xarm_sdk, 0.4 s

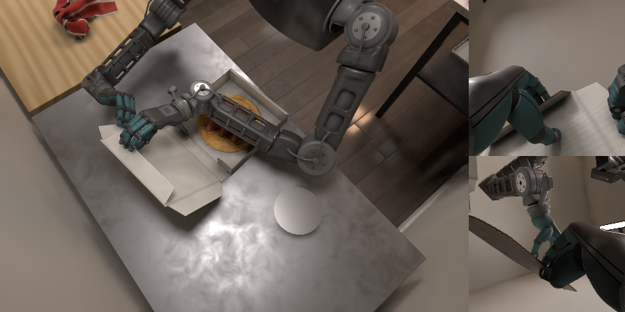R 580 -77 964, 48 88 -4, -61 37 70, 0, tips 15 41 122, 20 54 124, 3 56 124, -13 56 123. L 600 14 1025, 91 6 -41, -41 -3 -91, 51, tips 15 -13 124, 21 -79 125, 4 -80 125, -12 -80 122. Base. Camera 649 450 1782, -26 -29 -92, -74 67 0
right.set_servo_cartesian([579.9, -76.7, 964.2, 93.3, 45.7, 153.6])
right.set_gripper_position(0)
right.move_thumb(15.5, 40.9, 122.4)
right.move_index(20.1, 54.2, 124.2)
right.move_middle(3.4, 55.7, 124.0)
right.move_ring(-12.8, 56.3, 123.4)
left.set_servo_cartesian([600.1, 14.2, 1025.5, -113.9, 0.0, -86.5])
left.set_gripper_position(454)
left.move_thumb(15.0, -13.1, 124.1)
left.move_index(21.0, -79.0, 125.4)
left.move_middle(4.4, -79.8, 125.1)
left.move_ring(-12.2, -80.1, 121.5)
base.move(0.0, 0.0, 0.0)

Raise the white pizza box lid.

right.set_servo_cartesian([580.0, -76.4, 964.7, 93.4, 45.8, 153.6])
right.move_thumb(16.5, 63.9, 111.4)
right.move_index(19.9, 38.7, 117.2)
right.move_middle(3.7, 54.7, 124.0)
right.move_ring(-12.8, 51.2, 121.2)
left.set_servo_cartesian([615.9, 15.7, 1061.8, -120.5, -0.1, -86.0])
left.set_gripper_position(526)
left.move_thumb(15.0, -8.9, 124.1)
left.move_index(21.0, -82.1, 125.4)
left.move_middle(4.4, -84.8, 125.1)
left.move_ring(-12.2, -85.1, 121.5)
base.move(-0.1, 0.0, 0.0)
